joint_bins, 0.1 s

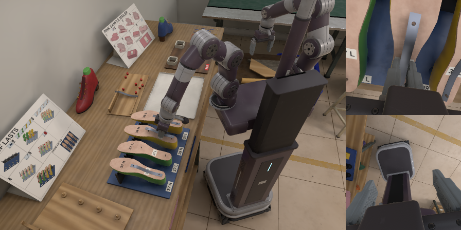R joints -11 -15 28 113 0 54 11, 321 -135 1111, 0 0 -100, 0 -100 0, 94. L joints 107 0 40 111 29 22 -73, 3 515 987, 12 21 -97, 87 -50 0, 13. Torso joints 741. Base. Camera -734 604 1946, 65 -13 -75, -25 -97 -4

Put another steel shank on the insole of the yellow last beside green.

128 128 128 128 128 128 128 255 129 128 130 127 130 127 125 1 128 128 128 128
